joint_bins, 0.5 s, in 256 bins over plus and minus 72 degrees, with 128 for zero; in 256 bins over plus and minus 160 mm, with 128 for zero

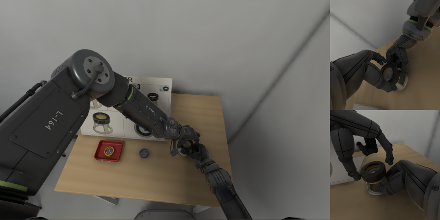R joints -21 11 -15 99 0 -16 68, 409 -109 12, 39 66 -64, 86 -51 0, 10, tips 12 23 104, 12 56 105, 5 36 63, -8 34 55, -18 32 50. L joints 88 -5 -146 88 -7 -14 116, 418 -98 61, 0 -2 -100, -34 94 -2, 66, tips 12 0 105, 20 -78 105, 5 -79 106, -8 -34 56, -18 -33 50. Torso joints 849. Base. Head 0 54. Camera 126 -1 710, 59 0 -81, 0 -100 0

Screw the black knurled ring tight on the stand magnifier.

128 128 128 129 128 128 128 33 128 128 128 128 128 128 128 128 128 128 128 128 128 128 129 95 140 172 130 172 46 115 209 128 128 128 128 128 128 128 128 128 128 128 128 128 128 128 127 128 128 128 128 128
